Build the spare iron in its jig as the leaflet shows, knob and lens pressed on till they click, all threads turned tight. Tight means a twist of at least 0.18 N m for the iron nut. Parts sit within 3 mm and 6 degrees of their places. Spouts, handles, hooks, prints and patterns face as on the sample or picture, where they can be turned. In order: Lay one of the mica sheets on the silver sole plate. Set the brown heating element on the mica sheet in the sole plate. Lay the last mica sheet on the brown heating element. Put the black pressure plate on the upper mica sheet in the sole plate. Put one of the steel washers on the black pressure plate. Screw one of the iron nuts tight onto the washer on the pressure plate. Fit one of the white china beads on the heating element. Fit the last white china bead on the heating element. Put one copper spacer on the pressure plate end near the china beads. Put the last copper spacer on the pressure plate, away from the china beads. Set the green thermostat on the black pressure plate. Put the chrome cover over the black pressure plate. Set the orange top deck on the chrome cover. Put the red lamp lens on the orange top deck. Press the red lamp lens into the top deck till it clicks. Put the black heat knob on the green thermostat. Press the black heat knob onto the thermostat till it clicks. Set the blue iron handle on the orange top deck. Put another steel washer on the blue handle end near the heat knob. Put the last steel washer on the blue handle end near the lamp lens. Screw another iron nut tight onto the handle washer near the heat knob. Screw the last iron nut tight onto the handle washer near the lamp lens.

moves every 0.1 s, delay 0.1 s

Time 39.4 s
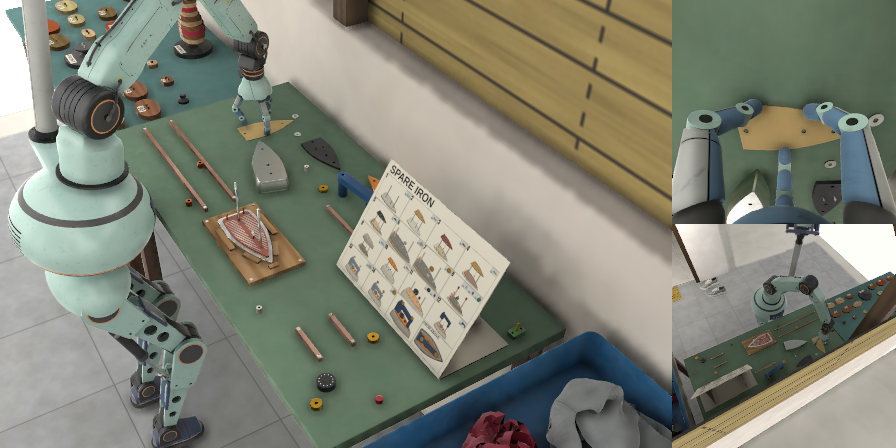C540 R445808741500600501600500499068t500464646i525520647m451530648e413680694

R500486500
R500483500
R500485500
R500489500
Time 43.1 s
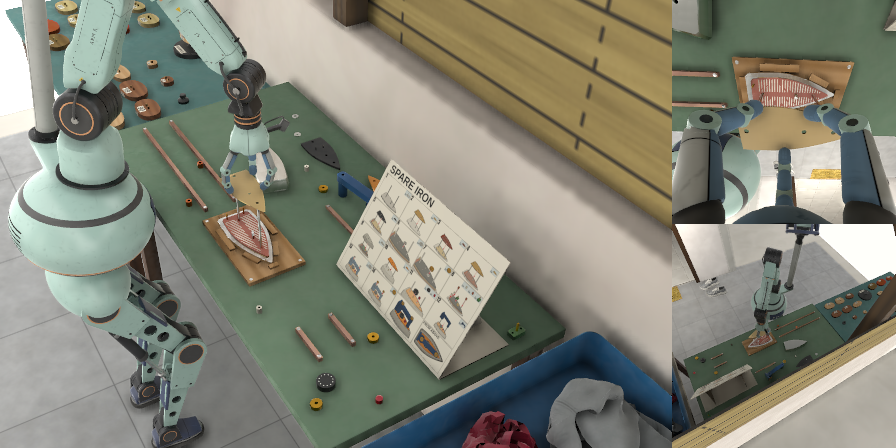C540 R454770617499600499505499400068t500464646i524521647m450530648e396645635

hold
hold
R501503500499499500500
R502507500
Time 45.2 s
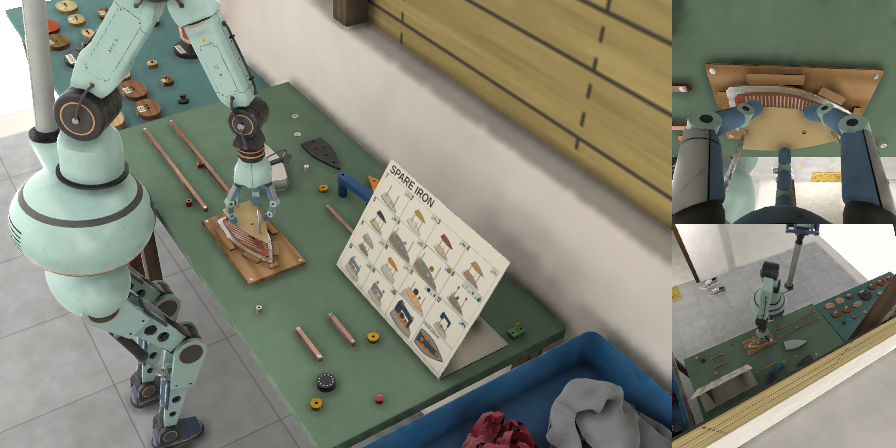C540 R454794617499600497505497400068t500464646i524521647m450530648e415654632

R500518500
R500512500
R500508500
R500505501
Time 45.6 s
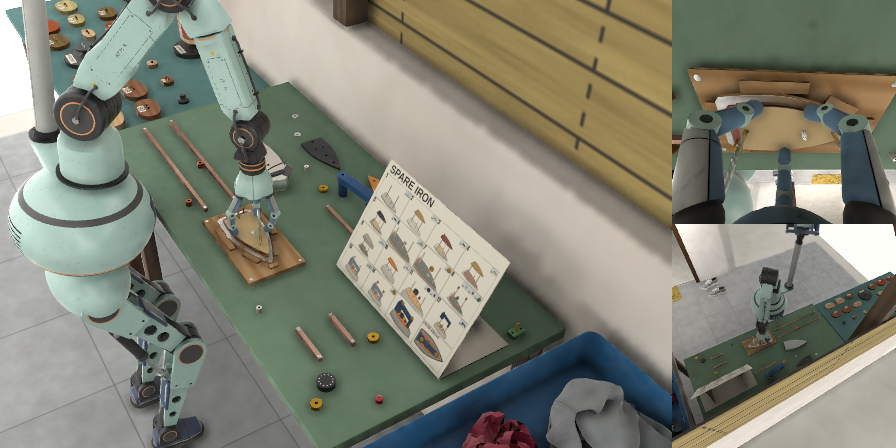C540 R454801617499600497505497400068t500464646i524521647m450530648e421659631

hold
hold
hold
Rt500495501i502494500
Rt500490503i508498502m520488499
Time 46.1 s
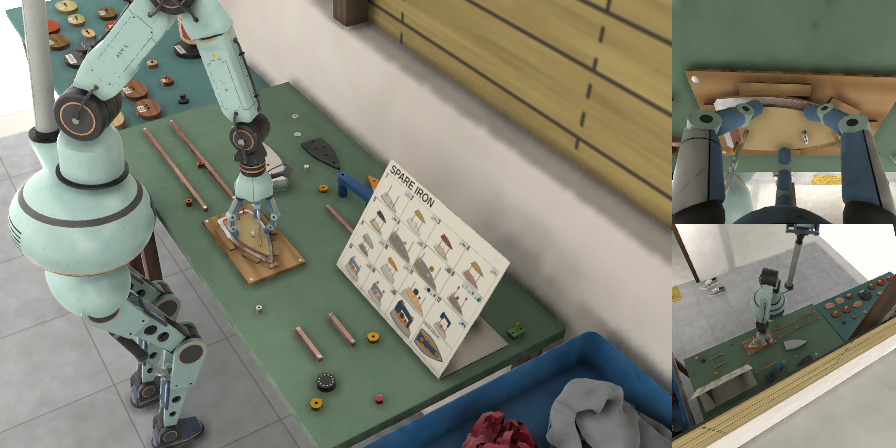C540 R454802617499600497505497400068t500464646i524521647m450530648e422660631

Rt500477504i521509504m504497502
Rt500466502i536518502m486507501
Rt500464498i538521498m477513498
R500500500t500476497i528515496m478512497
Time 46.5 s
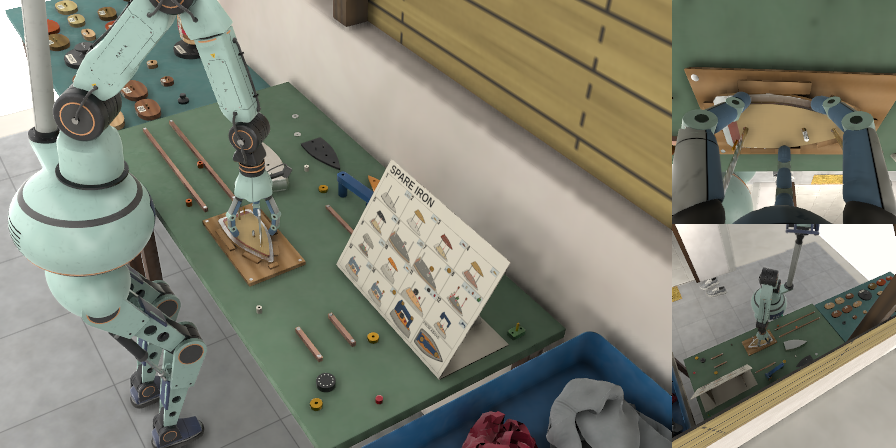C540 R454802617499600497505497400107t500435650i550530651m447531650e422659631

Rt500489497i514508496
Rm495503498
Rt500499499
Ri501500499
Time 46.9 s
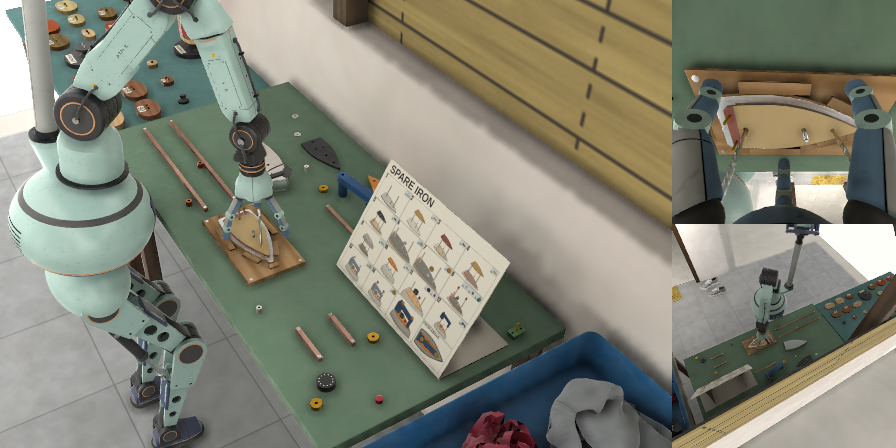C540 R454802617499600497505497400142t500419647i570541647m430540647e422659631

Rt500504500i497498500m504498500
R501499501t500513500i490494500m510494500
R502497501i490494500m510494500
R502493501t500510499i491495499m509495499
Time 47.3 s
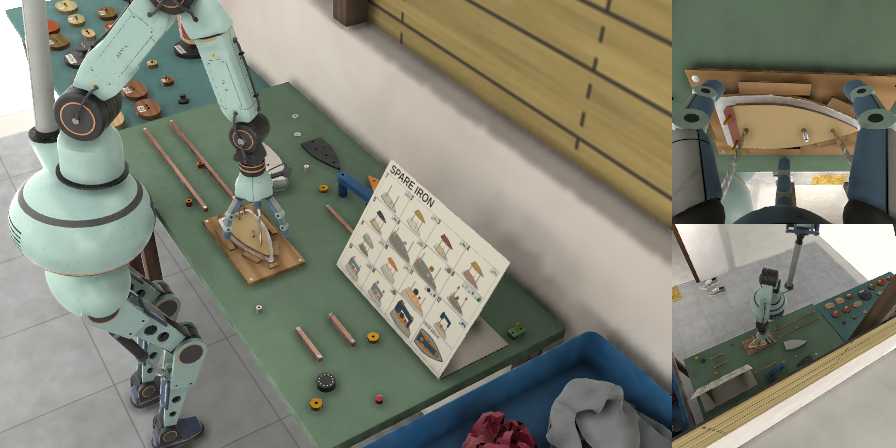C540 R454802617499600497505497400137t500423647i567539647m434538647e422659631

R501490501t500506499i491495499m509495499
R500484500t500505500i491495500m510494500
R500477500t500505500i490494500m511494500
R500471500t500506500i489494500m511493500
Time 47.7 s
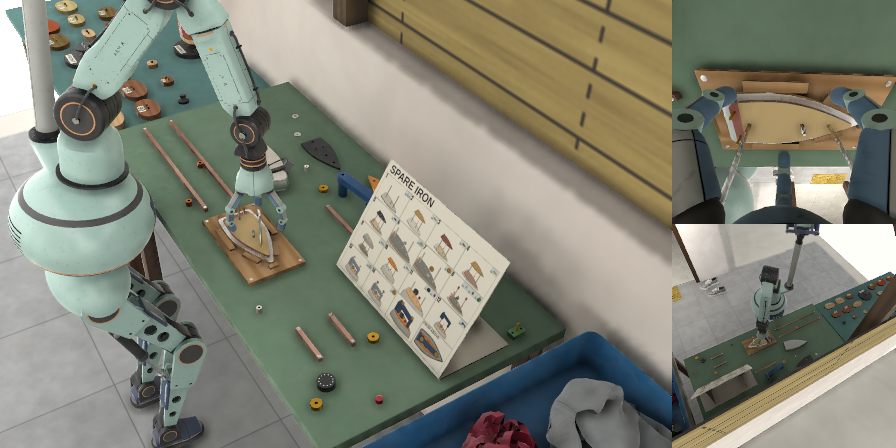C540 R455797618499600497505497400111t500435646i554532647m446531646e419657632

R500468500t500507500i490494500m511494500
R501468502500499500500t500508500i490494500m511494499
R502468505500498500500t500509501i490494496m511494495
R505473513500496501500t500509500i490494492m510494491
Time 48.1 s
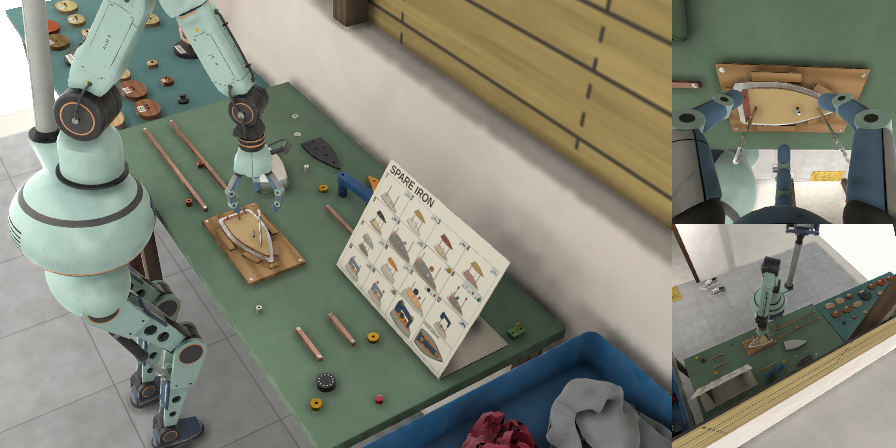C540 R455782618500600497506497400084t500444646i541524647m460523646e405648635

R508479521500493501500t500509500i489494488m511493488
R511487526501491501500t500510497i490494489m510494490
R512493530501491500500t500512492i490494493m509495494
R513499531500491500500t500512489i491494497m509495498
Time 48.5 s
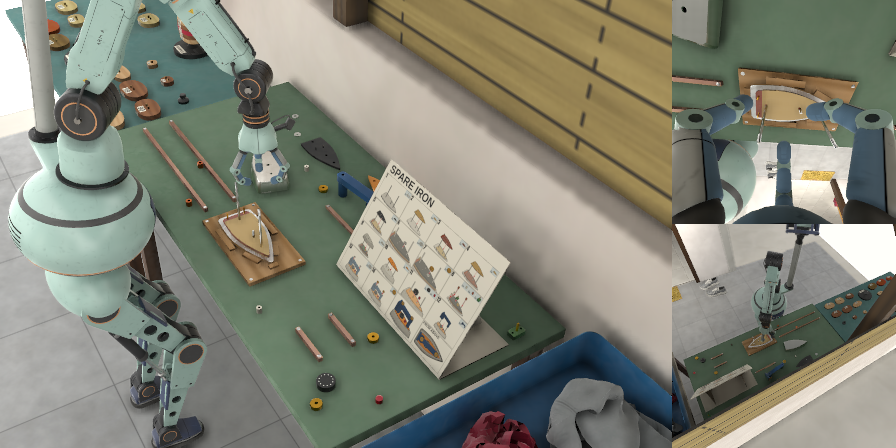C540 R458774626499600497515497401058t500454646i529517636m472516635e401647638

R512502530500490500500t500512489i490494499m511494500
R513505531501490500500t500510493i490494500m509495500
R513506531501490500500t500508497i495498500m505497500
R512508530501490500500t500506499i496498500m503498500
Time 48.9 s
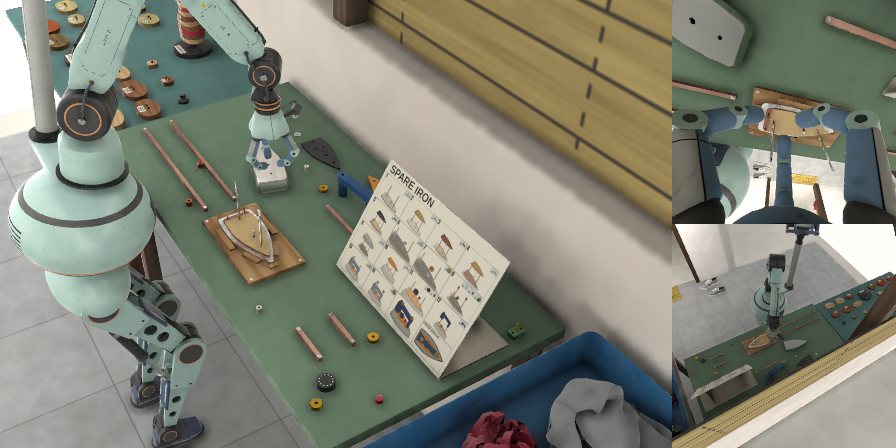C540 R463774640500600497530497405031t500469634i518510633m483510633e404648642

R512508530501490500500t500505500
R512508530501491500500t500505500
R512508530501491500500t500507500
R512508530501491500500t500506500
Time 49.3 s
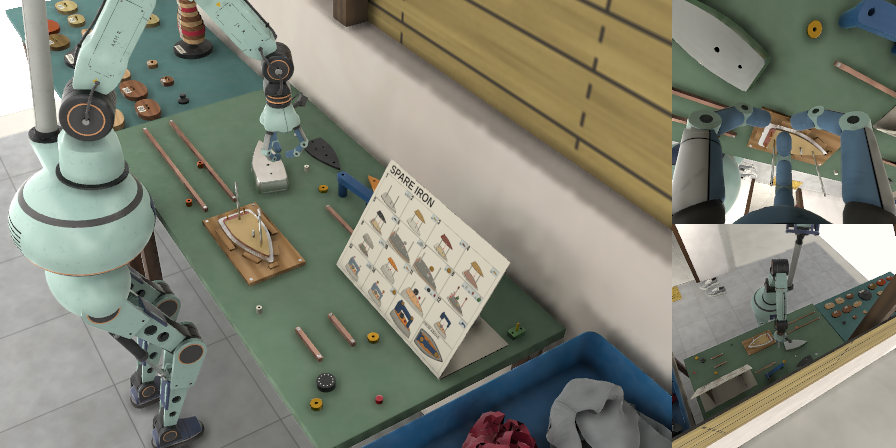C540 R469778653500600497543498410022t500476633i514508633m486508633e410652646

R512508530501491500500t500506500
R512508530501490500500t500502498i496498497m504498497
R512508529501490500500t500502500i499500500m500500499
R512508530501490500500t500501500m499500500
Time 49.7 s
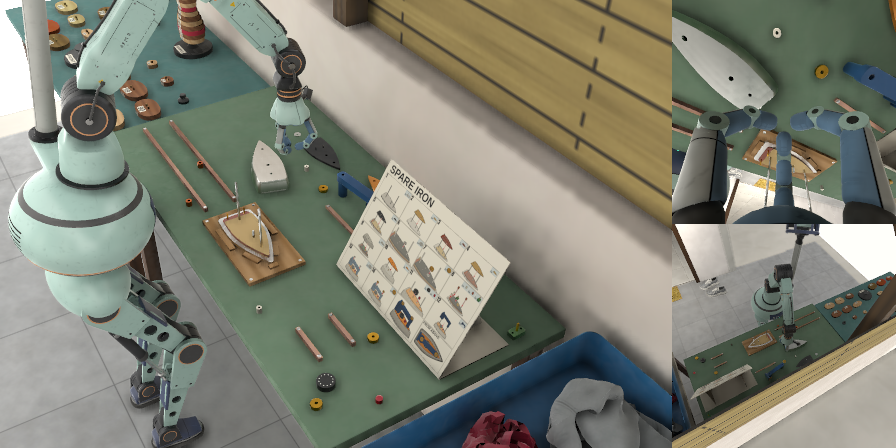C540 R474781666499600498556499417016t500483633i514508632m487508633e416657652

R512508530501491500500m498501501
R512508530501491500500i501500501
R512509530500490500500i501500500
R512509529500490500500
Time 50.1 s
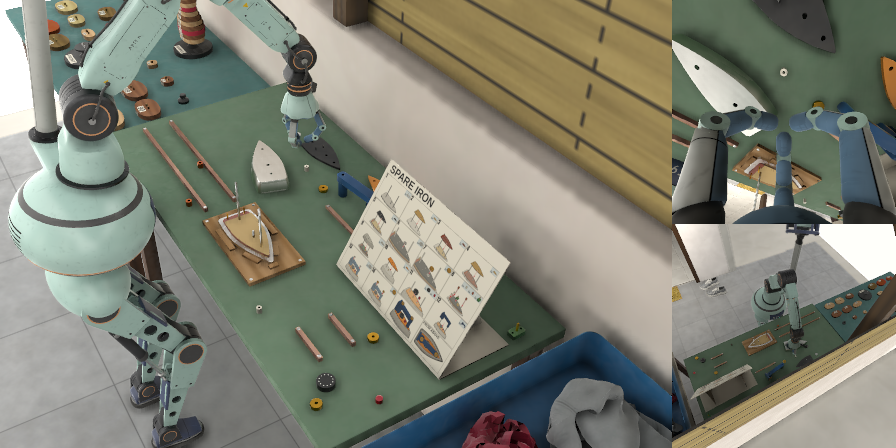C540 R480785679499600499567500426015t500484633i513508633m486508632e421662658

R512508529501491499500
R511508529501491499500
R511509528501491500500
R511510527501491500500
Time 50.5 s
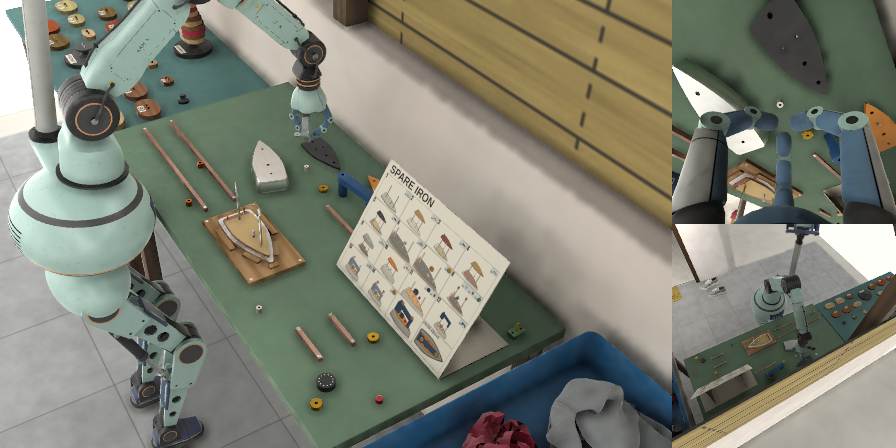C540 R485788692500600499577499437016t500484633i514508632m486508632e426669665

R511510526501492500500
R510511525501492500500
R510512524500492499500
R508514521500493499500
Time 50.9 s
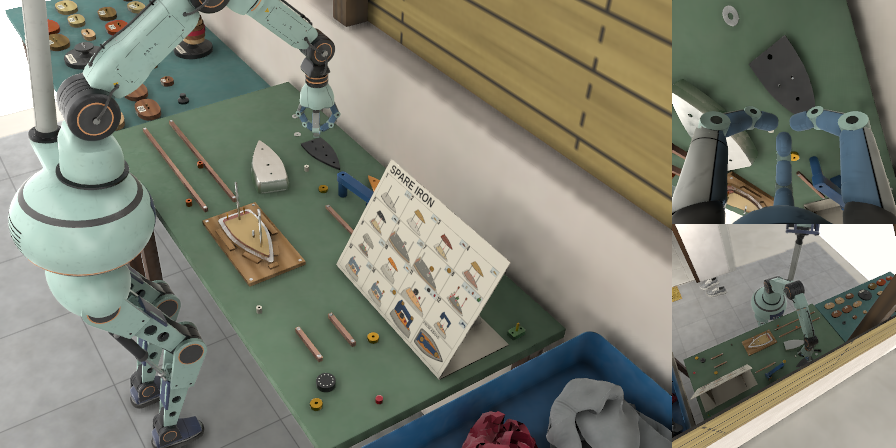C540 R490793704499600499585500447016t500484633i514508632m486508632e430677671

R506514517501495500500
R504512510501497500500
R502508504
R501504501
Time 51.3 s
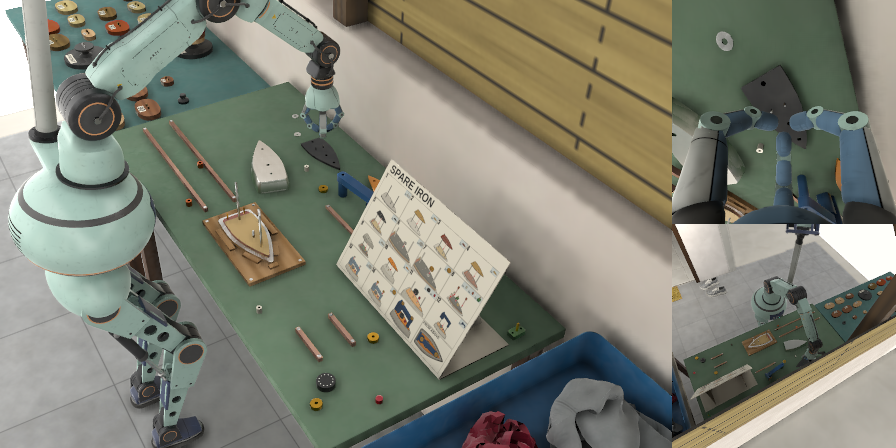C540 R492799711499600499589500454016t500484633i514508632m486508632e433685675

hold
hold
R500505500
R499510500
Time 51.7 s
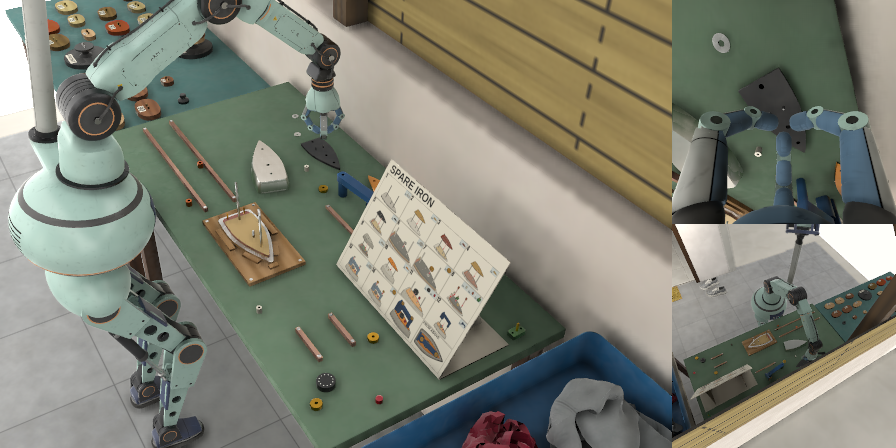C540 R493800711500600500589500454016t500484633i514508632m486508632e433685675

R499514500
R500517500
R500517500
R500514500
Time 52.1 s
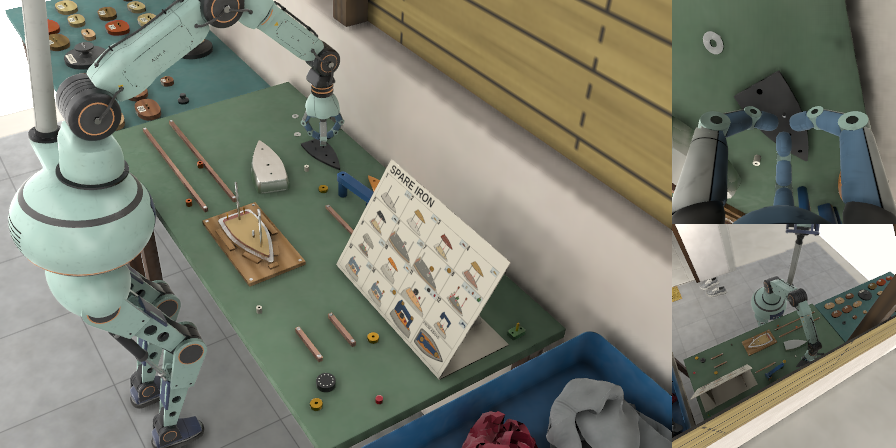C540 R492806711500600500589500454016t500484633i514508632m486508632e435689676

R500511500
R500509500
R500505500
hold
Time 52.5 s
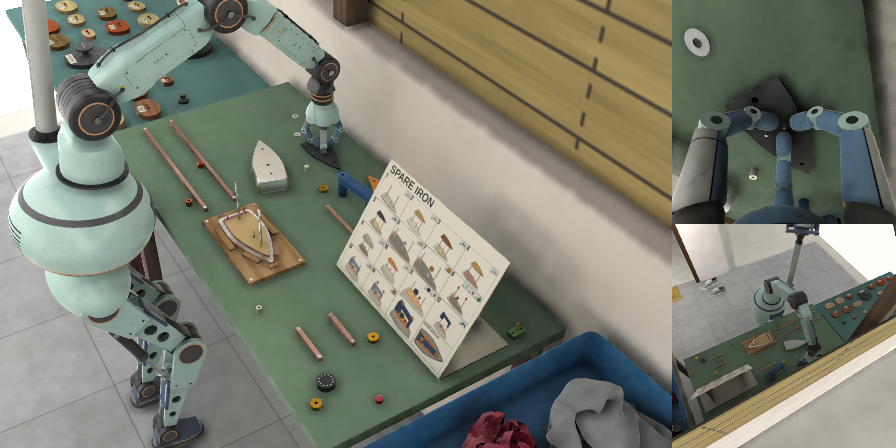C540 R492811711500600500589500454016t500484633i514508632m486508632e436692677

R500501500500499500500
hold
hold
Rt500504501i496498501m504498501
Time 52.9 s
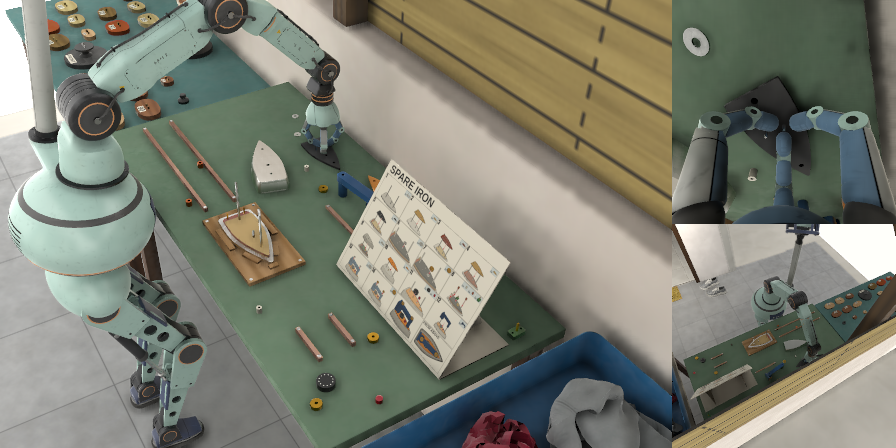C540 R493811711500600500589500455015t500485632i514508632m486508632e436692677

hold
Rt500504500i496498500m504498500
Rt500505500i496497500m505498500
Rt500505500i496497500m505498500
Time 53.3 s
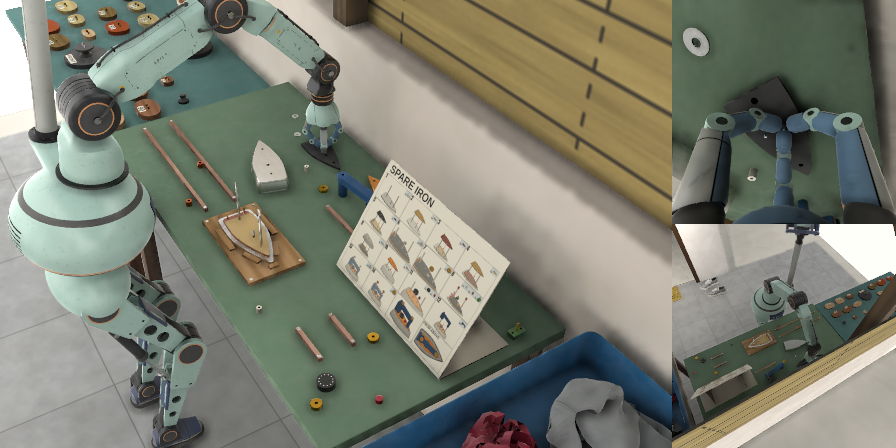C540 R493811711500600500589500455007t500489633i510506633m490506633e436692677

Ri496497500m504498500
Rt500499500i496498500m499500500
Rt500504496i494497495m506496495
Rt500513489i483491483m517490483
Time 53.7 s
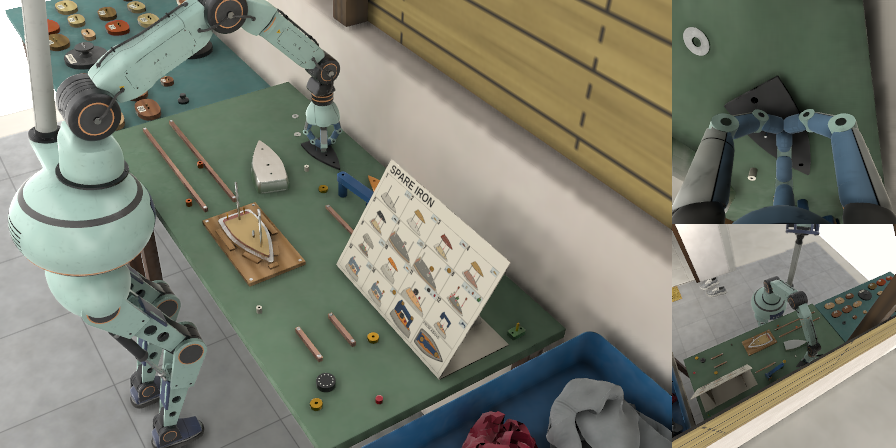C540 R493811711500600500589500455001t500491633i507503633m492505633e436692677

Rt500521482i476486472m526485471
Rt500522480i474485468m527484468
Rt500519483i476487472m525485472
Rt500517486i478487476m523486476
R500496500t500516487i479488478m522487478
R500491500t500518485i477487474m524485474
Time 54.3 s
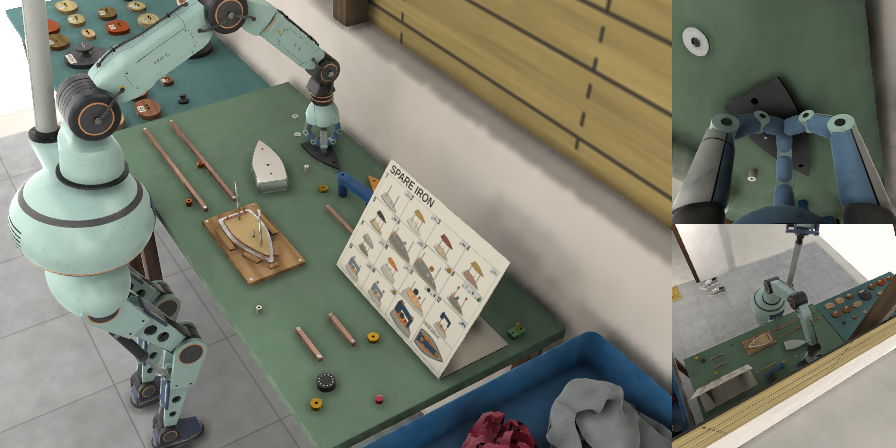C540 R492811711500600500589500455000t500494631i506504632m493505632e436692677

R500487500t500516486i479488477m522487477
R500485500t500518484i477487473m524485473
R500484500t500519482i475486469m526484469
R500482500t500520480i474485467m527484467
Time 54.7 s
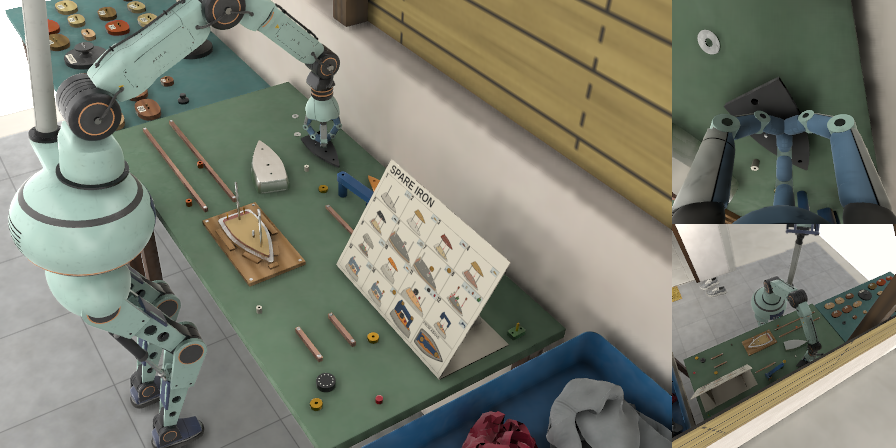C540 R492806711500600500589500455000t500494632i506504632m493505632e435689676

R500483500
R500484500
R500484500
R500485500
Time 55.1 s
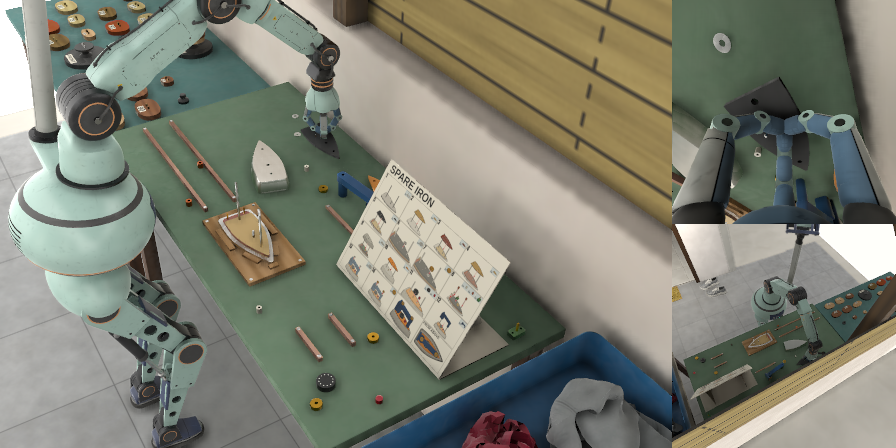C540 R493799711500600500589500455000t500494632i506504632m493505632e433685675

R500486500
R500488500
R500493500
hold
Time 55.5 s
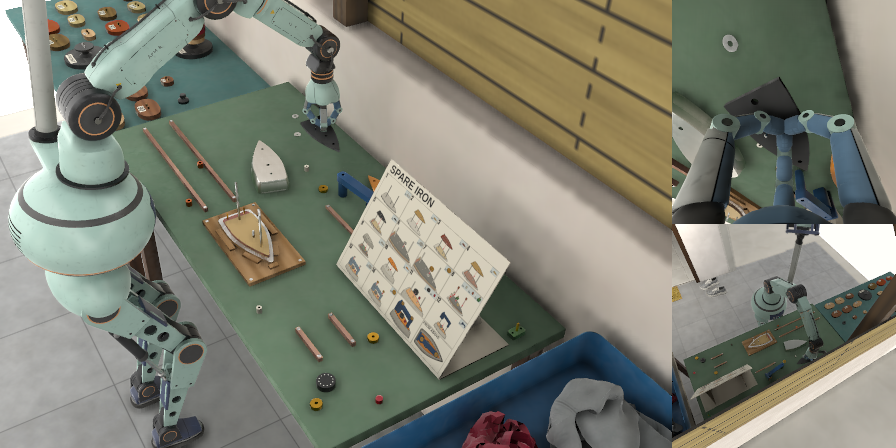C540 R492794711500600500589500455000t500494632i506504632m493505632e431682674

hold
hold
R496491500499499500500
R491484500499497500500
R476482501500491499500
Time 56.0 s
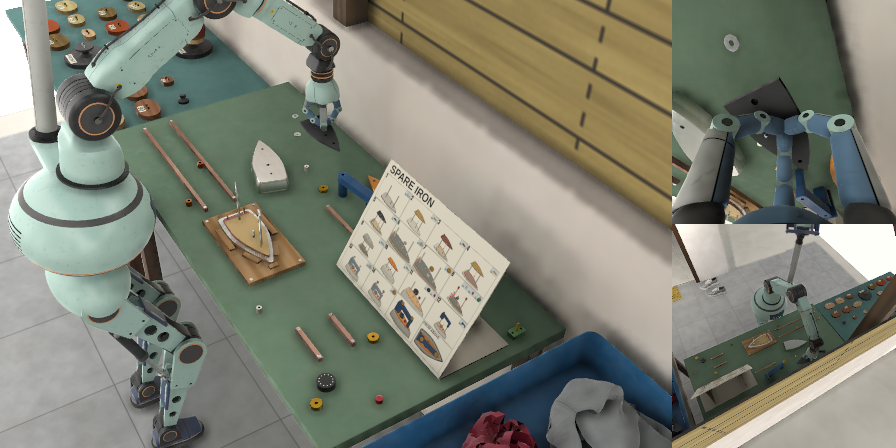C540 R492792711500600500590500456000t500494632i506504632m493505632e431681674

R461485502500484499500
R452491503499481499500
R450498503499480499500
R449502504499479500500
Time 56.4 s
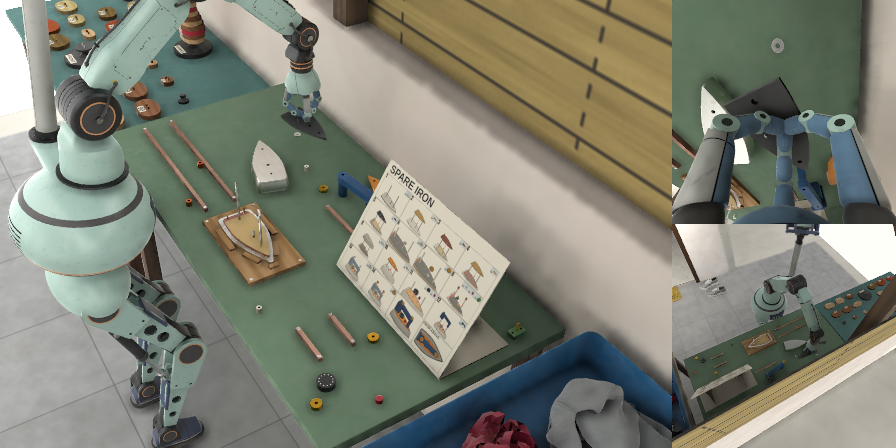C540 R477787712502600500597498475000t500494632i506504632m493505632e421670673

R449504504499479500500
R450506503499480499500
R448507503499479499500
R448506503499479500500
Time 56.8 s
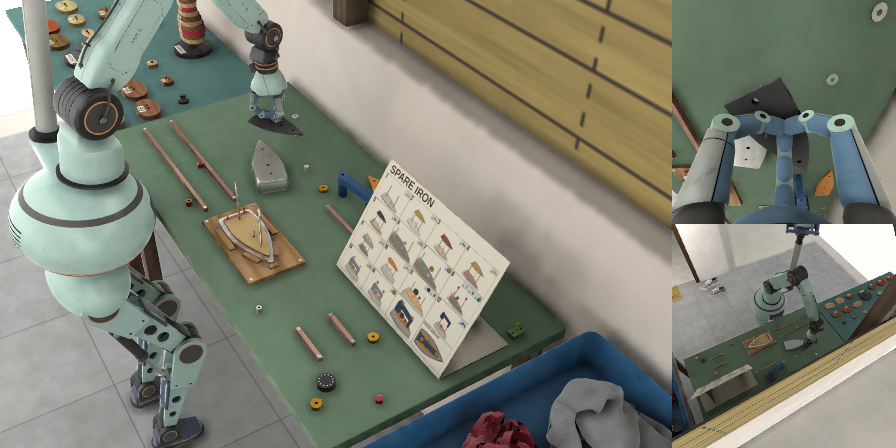C540 R455789714504600499600496506000t500494632i505504632m493505632e411662674

R449506503499479500500
R450506503498480499500
R449506504498480499500
R449506504499479500500
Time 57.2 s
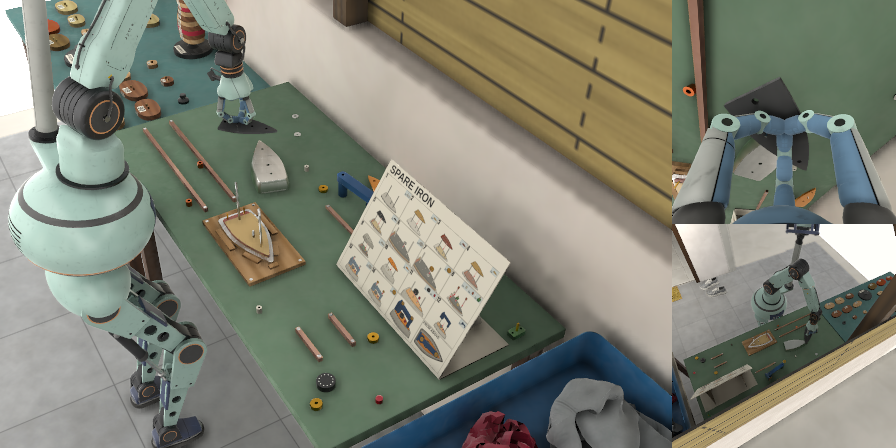C540 R433792715506600499593495537000t500494632i505504632m493505632e402658676

R449506503499479500500
R450506503498480499500
R450507503498480499500t500520481i474486467
R449508503498480500500
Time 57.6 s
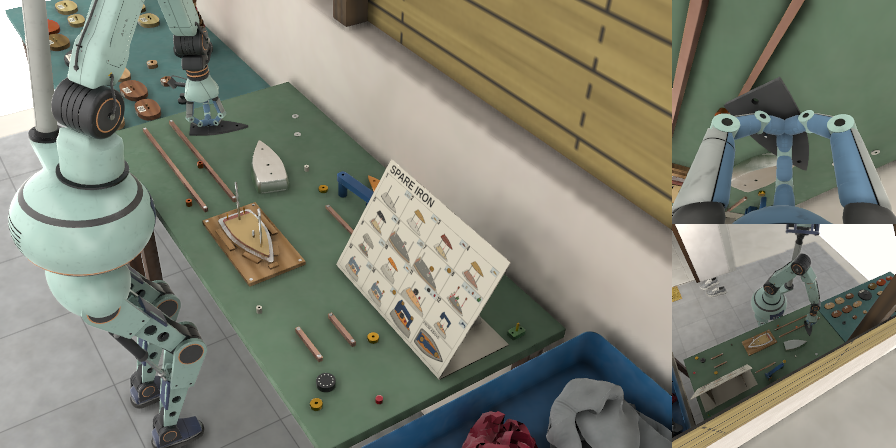C540 R411795717508600499577495564000t500494632i505504632m493505632e393656680

R451509503498481500500
R454511503498481500500
R458513502498483500500
R470513502499488500500
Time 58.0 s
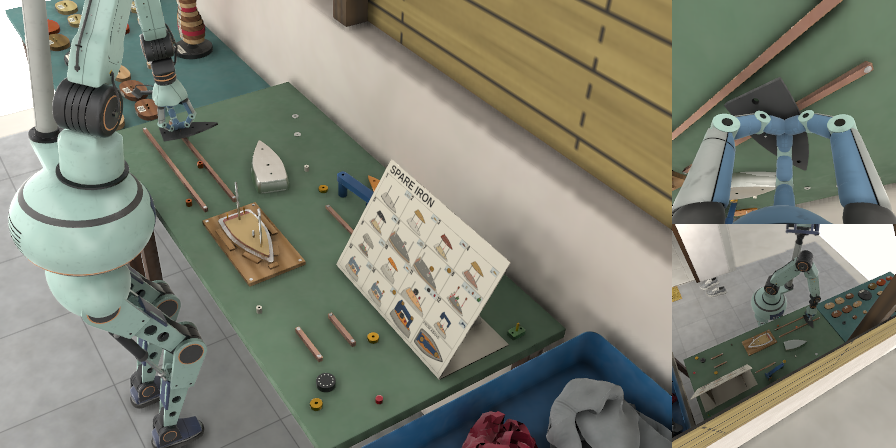C540 R387801718509600499551496586000t500494632i505504632m493505632e382658688

R482512501499493500500
R493510500500497500500
R499507500
R500505500
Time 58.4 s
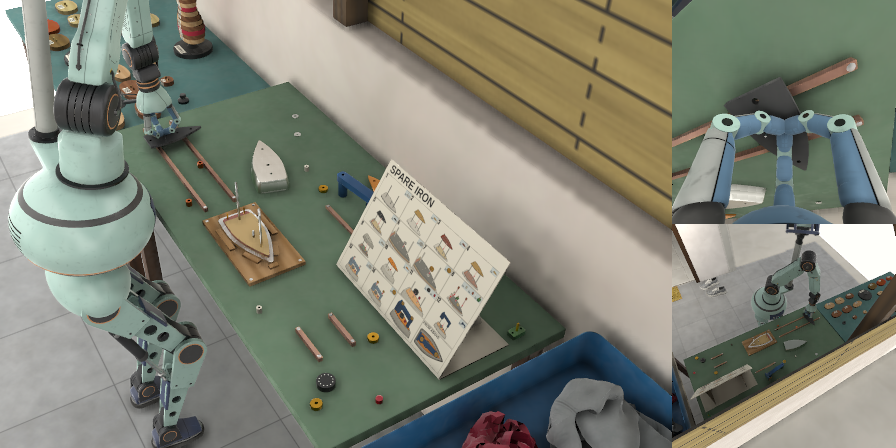C540 R380806719510599499543497590000t500494632i505504632m493505632e379661693

R500504500
hold
hold
hold
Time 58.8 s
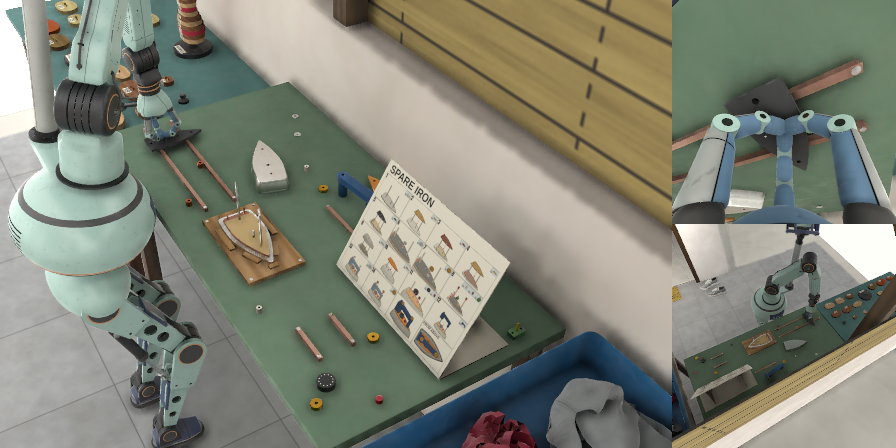C540 R380808719510600499543497590000t500494632i505504632m493505632e380662694

R500500500t500511491i484492485m517491486
Rt500500501i499500500m501500500
Rt500498500i502501500m498501500
Rt500496500i504502500m496502500
Rt500488500i510505499m491505499
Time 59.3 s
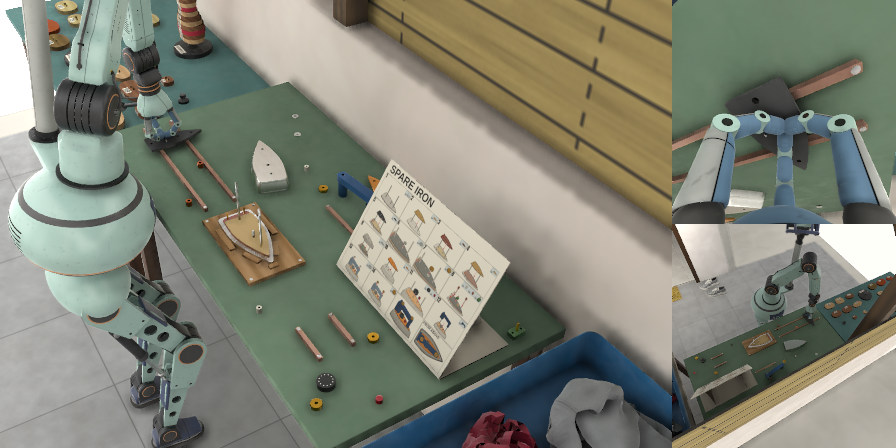C540 R380808719510600499543497590000t500493632i506504633m492506633e380662694

Rt500479500i518510500m482510499
Rt500483500i515509500m486507500
Rt500490500
Ri505503501
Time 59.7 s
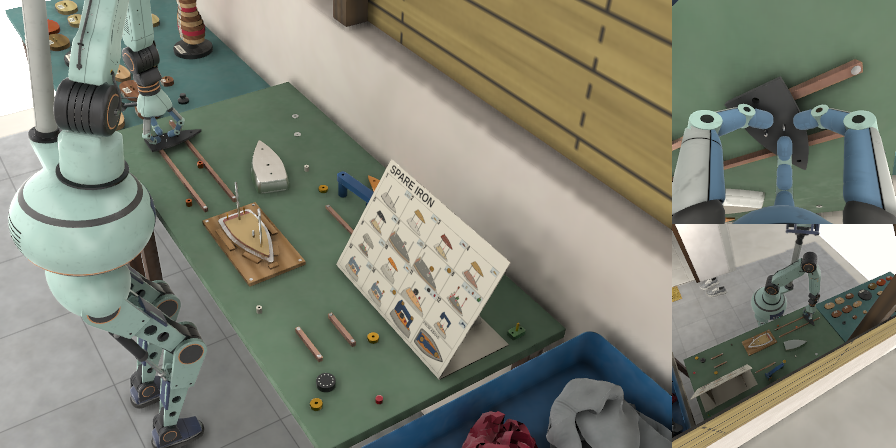C540 R380808719510600499543497590033t500475632i520512632m478513632e380662694

Rt500497502i497498499m505497498
Rt500504499i489493494m512493493
Rt500511495i482489489m519489488
R500497500t500499500i504502502m496502502
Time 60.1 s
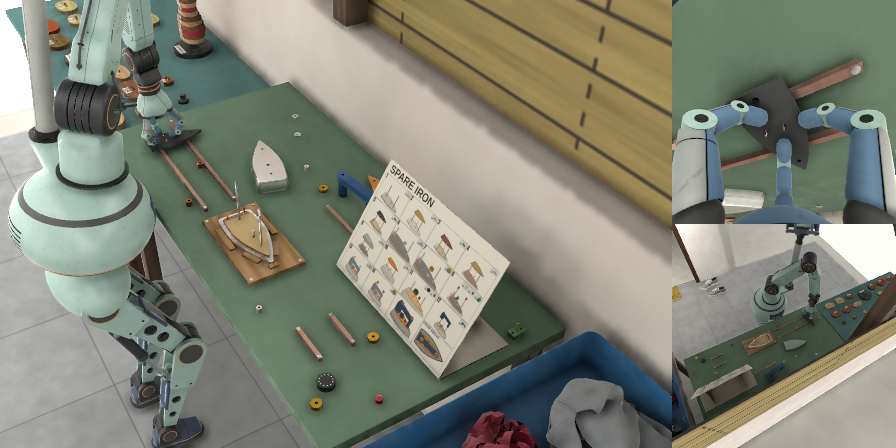C540 R380807719510600499543497590034t500472633i520512631m480512630e380662694

R500491500t500496502
R500485500t500493503
R500480499
R500479499
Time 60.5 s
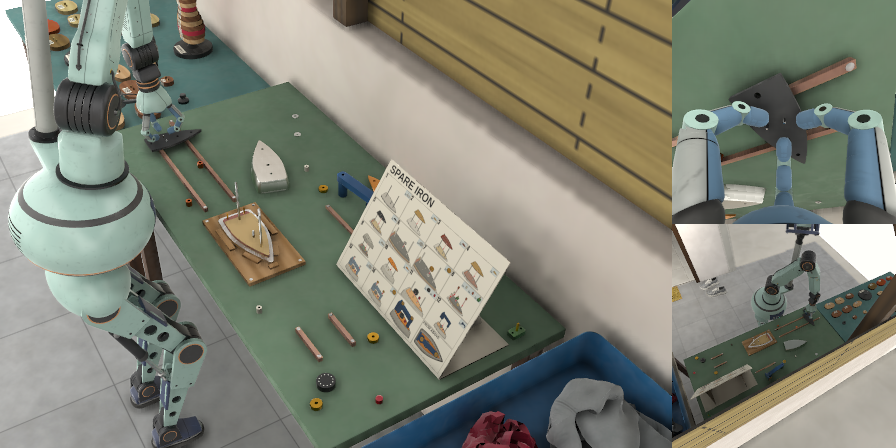C540 R380804719510600499543497590036t500473633i522513632m478512632e379660691

R500483500
R500489500
R500495500
hold
